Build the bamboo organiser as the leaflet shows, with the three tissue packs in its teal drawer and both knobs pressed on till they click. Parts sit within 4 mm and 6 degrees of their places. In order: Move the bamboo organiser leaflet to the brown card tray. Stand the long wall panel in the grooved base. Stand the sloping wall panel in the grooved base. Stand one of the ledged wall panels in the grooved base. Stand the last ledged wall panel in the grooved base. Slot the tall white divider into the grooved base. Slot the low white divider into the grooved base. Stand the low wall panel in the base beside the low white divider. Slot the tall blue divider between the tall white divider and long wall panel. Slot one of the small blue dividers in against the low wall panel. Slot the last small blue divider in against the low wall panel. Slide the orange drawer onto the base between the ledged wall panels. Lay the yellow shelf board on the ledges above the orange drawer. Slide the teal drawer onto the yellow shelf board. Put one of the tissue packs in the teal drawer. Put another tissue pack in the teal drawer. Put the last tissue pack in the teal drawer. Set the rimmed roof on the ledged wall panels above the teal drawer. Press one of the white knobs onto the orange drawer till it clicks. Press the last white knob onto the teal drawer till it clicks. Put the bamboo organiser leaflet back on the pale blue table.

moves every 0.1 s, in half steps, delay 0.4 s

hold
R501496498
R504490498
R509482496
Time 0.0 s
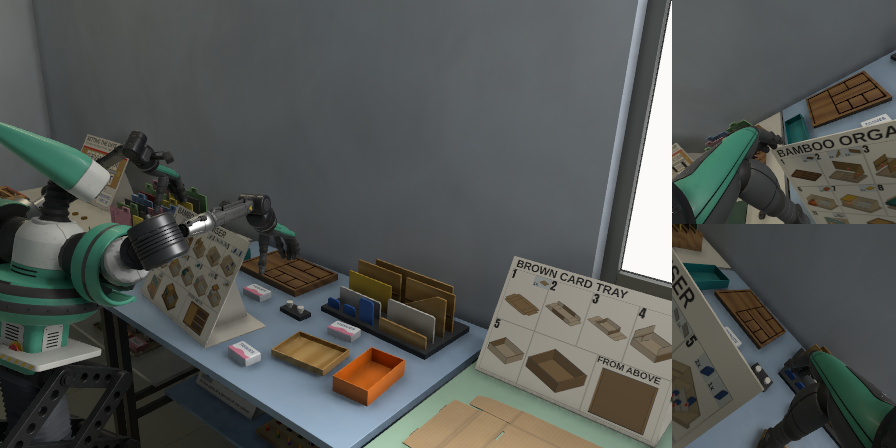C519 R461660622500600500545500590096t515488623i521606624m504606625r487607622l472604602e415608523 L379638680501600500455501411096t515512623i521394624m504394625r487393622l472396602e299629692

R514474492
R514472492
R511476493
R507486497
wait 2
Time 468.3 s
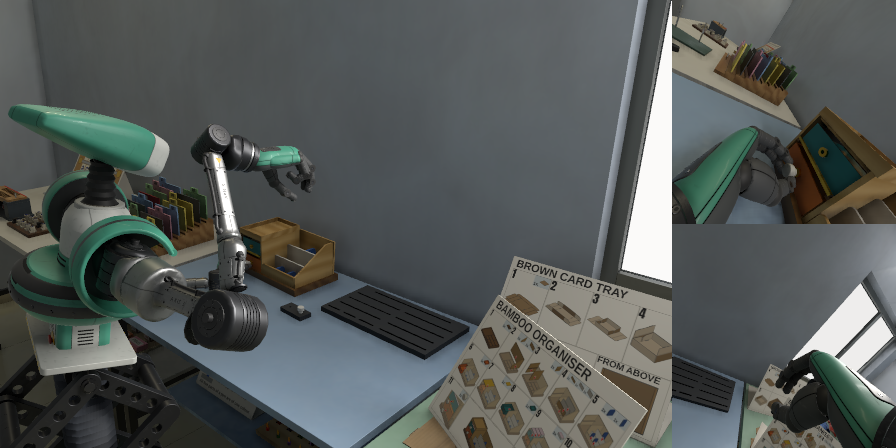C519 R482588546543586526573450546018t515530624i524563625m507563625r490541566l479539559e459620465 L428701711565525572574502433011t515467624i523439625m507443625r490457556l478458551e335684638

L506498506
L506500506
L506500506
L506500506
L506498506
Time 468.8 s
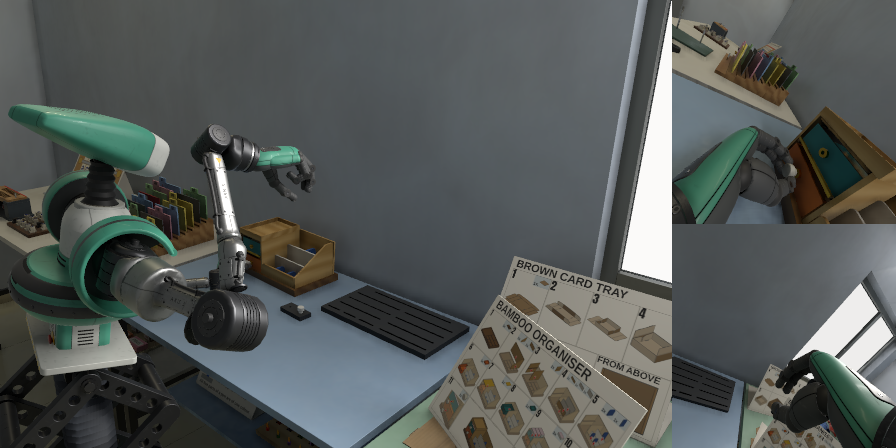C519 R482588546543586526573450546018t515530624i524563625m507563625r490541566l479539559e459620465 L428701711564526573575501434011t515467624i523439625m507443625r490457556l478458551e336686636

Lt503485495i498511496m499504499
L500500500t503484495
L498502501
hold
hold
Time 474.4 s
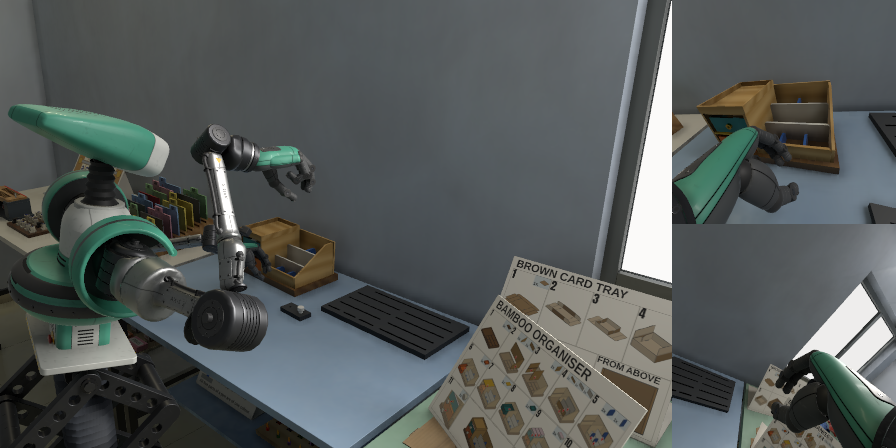C519 R482588546543586526573450545018t515530624i524563625m507563625r490541566l479539559e459620465 L448693678548588499471514405031t515476625i523431625m507430625r490460566l479460559e332669658

L546496453510562520500e555480517
L547494450511562514500e555482513
L547494450514562508500
L547496447515562505500
L547496447515564502500
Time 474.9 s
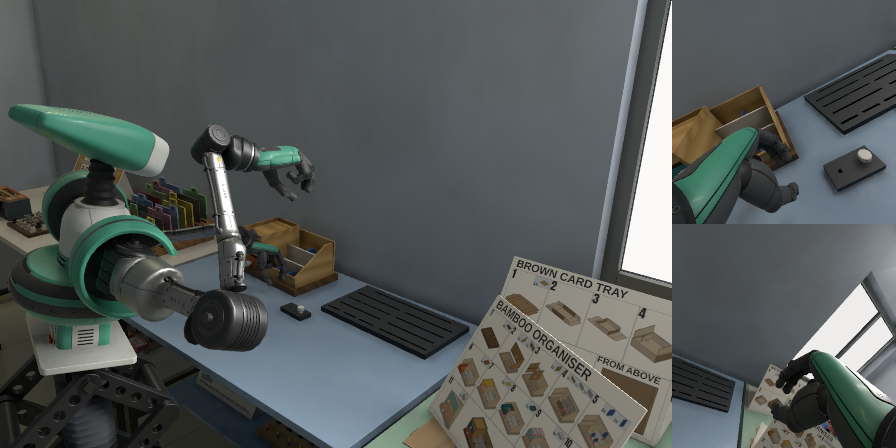C519 R482588546543586526573450545018t515530624i524563625m507563625r490541566l479539559e459620465 L458693667523596487425509434031t515476625i523431625m507430625r490460566l479460559e342663665

L546496445515564502500
L544500449514560500500
L540504451514554500500
L532508461512544500500
L523510472507534500500
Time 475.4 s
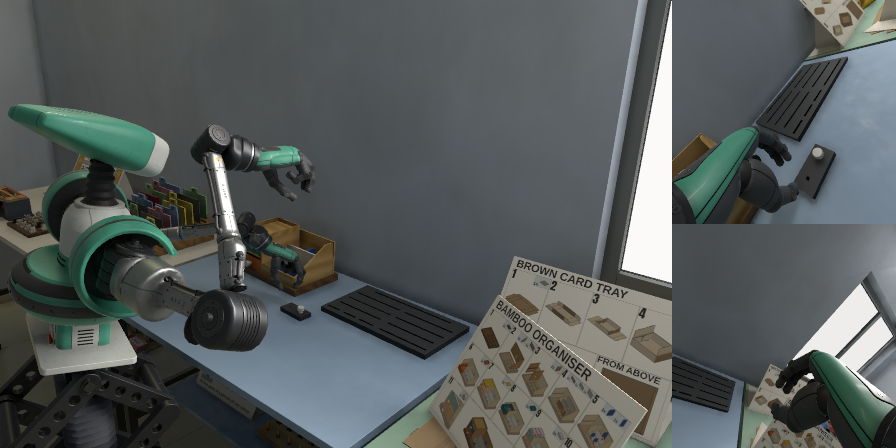C519 R482588546543586526573450546018t515530624i524563625m507563625r490541566l479539559e459620465 L470692654510599491402508485031t515476625i523431625m507430625r490460566l479460559e356660666

L512514485504520500500
L506512494502508499500
hold
hold
L500500500
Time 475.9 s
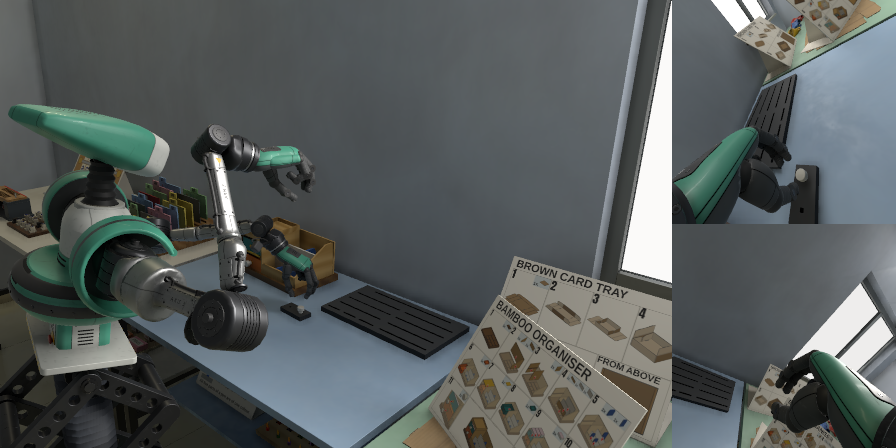C519 R482588546543586526573450545018t515530624i524563625m507563625r490541566l479539559e459620465 L478694644506600498403507525031t515476625i523431625m507430625r490460566l479460559e369659663

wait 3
L500510500
L501522497502500499500
L501534497
L502538499
L500532500
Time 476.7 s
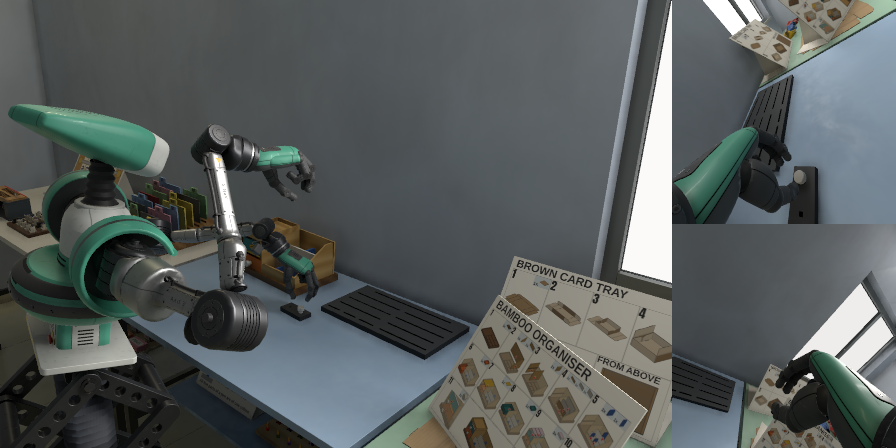C519 R482588546543586526573450546018t515530624i524563625m507563625r490541566l479539559e459620465 L478695644507600498404507526031t515476625i523431625m507430625r490460566l479460559e370659663

L500522500
hold
L502504499
hold
L500500500
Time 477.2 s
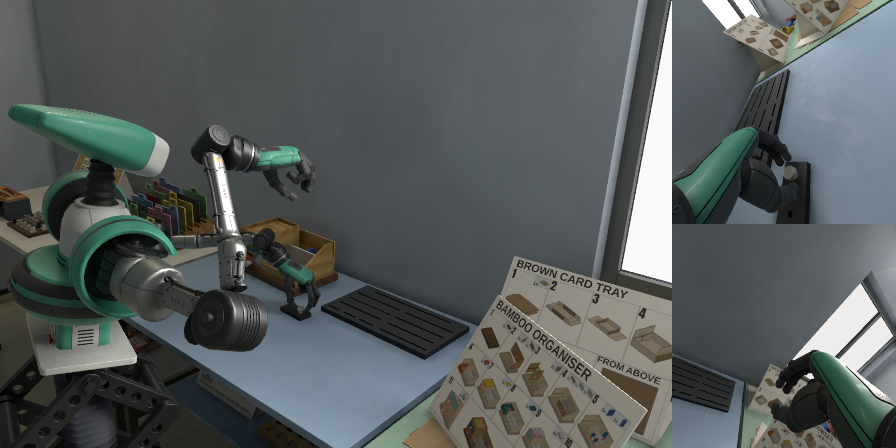C519 R482588546543586526573450546018t515530624i524563625m507563625r490541566l479539559e459620465 L479703643507600499404507526031t515476625i523431625m507430625r490460566l479460559e369662661

hold
Lt500494500i500504500m500505500
hold
Lt500494500i500505500m500505500
Lt500495500i500505500m500505500
Lt500495500i500505500m500505500
Lt500495500i500505500m500505500
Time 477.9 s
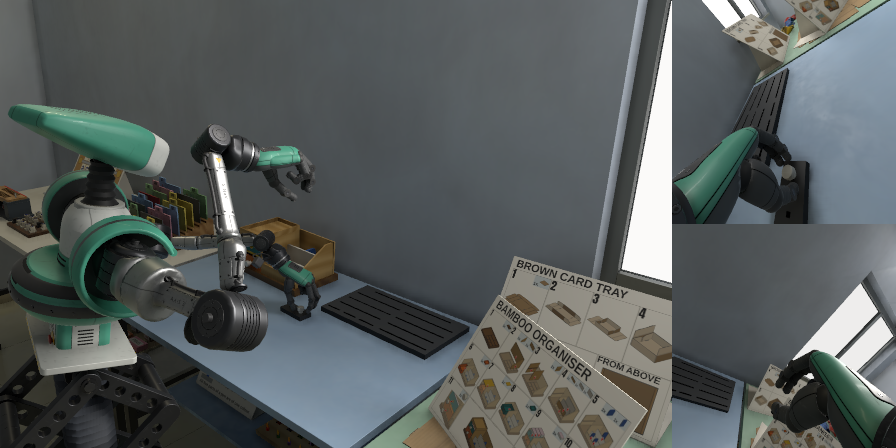C519 R482588546543586526573450546018t515530624i524563625m507563625r490541566l479539559e459620465 L479704643507600499404507526028t515475625i523432625m507432625r490460566l479460559e369662661

Lt500500499i501500500m500505500
Lt500495498i500502499m500502499
Lt501488497i499505499m499504498r500500498l500500499
Lt501484496i499507498m499504497r500500497l500500497
Lt501486496m499505498r500500497
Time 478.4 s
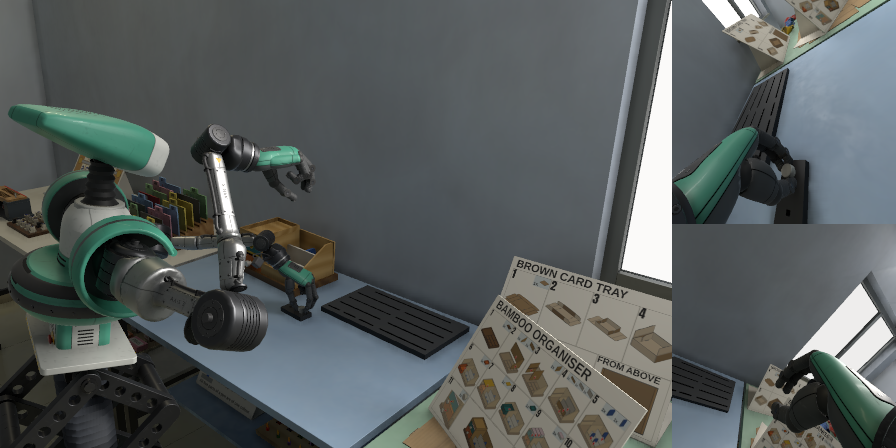C519 R482588546543586526573450546018t515530624i524563625m507563625r490541566l479539559e459620465 L479704643507600499404507526014t515468625i524438626m507440626r490460566l479460559e369662661

Li499508497r500500497l501499498
Lm500505498r500500497l501499498
Ll501499498
Lt502487496m500506498r500500497l500500498
L499498498i498508498l500500498
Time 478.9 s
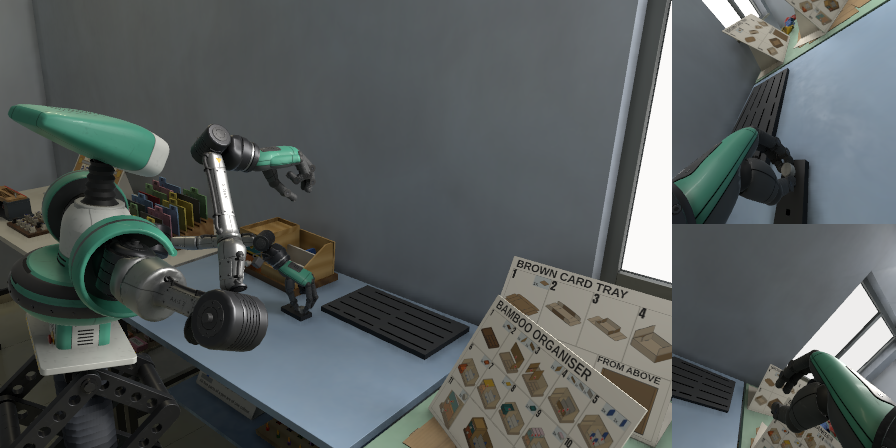C519 R482588546543586526573450546018t515530624i524563625m507563625r490541566l479539559e459620465 L479704643507600499404507526012t515466624i524438626m506441625r490460564l478460557e369662661

L499494498r500499497l500500498
L500490500l500499498
L501484502502502499500t503486496i498509497m500505497
L498480501503504501500
L493478504508506502500r500499499
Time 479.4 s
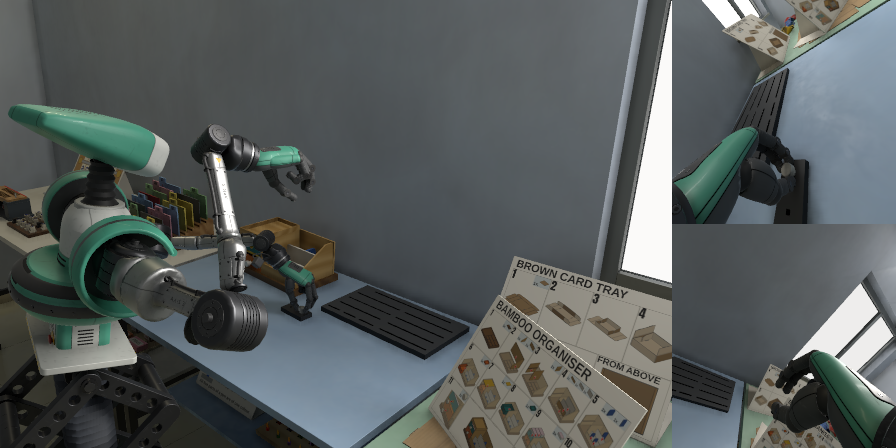C519 R482588546543586526573450546018t515530624i524563625m507563625r490541566l479539559e459620465 L479704643507600499404507526011t514466624i525439625m506441625r490460559l479459553e369662661

L489476509514510503500
L486478516522514505500
L481482519529520508500t502485495r500498499l500500499
L476488522535526511500
L474490526539528513500t502484495i498510497m500505498
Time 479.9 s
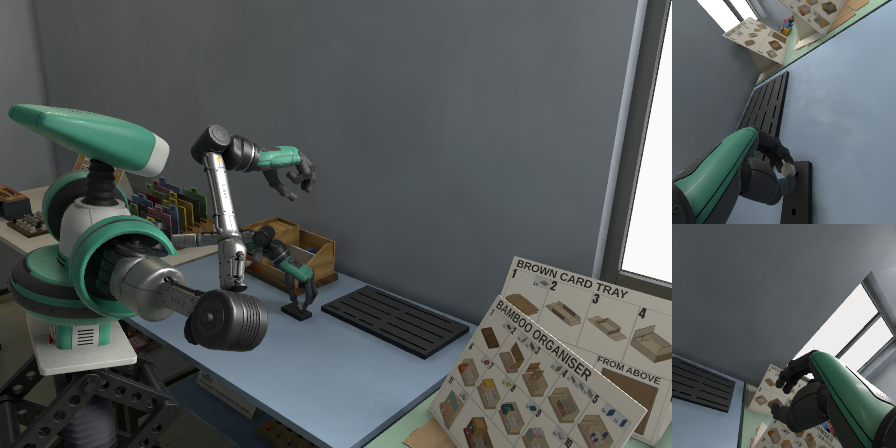C519 R482588546543586526573450546018t515530624i524563625m507563625r490541566l479539559e459620465 L478700644507600501404506529011t515466625i524439626m506442625r490459557l478458552e369661662

L470494528542530514500t502483494i498511496m500506498
L470496528543530513500
L469494526543530513500e496474517
L469496529543530513500
L469494529542530514500
